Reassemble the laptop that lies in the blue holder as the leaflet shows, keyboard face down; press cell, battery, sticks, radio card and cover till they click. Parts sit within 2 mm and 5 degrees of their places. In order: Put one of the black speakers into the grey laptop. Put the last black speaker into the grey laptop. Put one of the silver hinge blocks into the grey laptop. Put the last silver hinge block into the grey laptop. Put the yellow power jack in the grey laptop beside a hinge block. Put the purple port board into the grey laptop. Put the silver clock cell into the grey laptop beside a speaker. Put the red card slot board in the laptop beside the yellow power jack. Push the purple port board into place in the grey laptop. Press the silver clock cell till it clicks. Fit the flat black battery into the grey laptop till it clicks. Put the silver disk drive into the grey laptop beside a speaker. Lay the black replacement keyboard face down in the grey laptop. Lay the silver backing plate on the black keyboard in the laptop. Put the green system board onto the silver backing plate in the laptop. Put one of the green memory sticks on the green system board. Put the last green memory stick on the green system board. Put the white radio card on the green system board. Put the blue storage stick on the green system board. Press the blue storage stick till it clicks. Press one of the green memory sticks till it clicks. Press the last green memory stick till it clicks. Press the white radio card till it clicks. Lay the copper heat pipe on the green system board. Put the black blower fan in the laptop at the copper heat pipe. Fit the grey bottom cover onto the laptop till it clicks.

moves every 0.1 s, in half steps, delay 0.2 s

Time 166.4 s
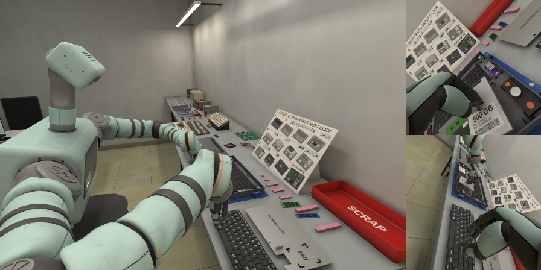C518 R507592366500600500534500594020t513523604i517556605m503555605e460548282 L508619455504600500404503471000t511465604i517457604m506455604e441579510

L497516501t505475487i499516492m500509495
L497514501
L497508501i499516491m501507496
hold
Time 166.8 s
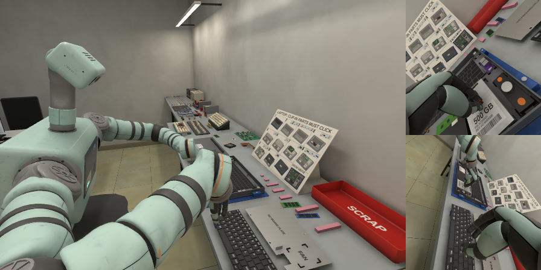C518 R506592366500600500534500594020t513523604i517556605m503555605e460548282 L508623454504600499404504471000t512465604i517456605m502456604e440581509

hold
L500494500
L498484499
L497482501
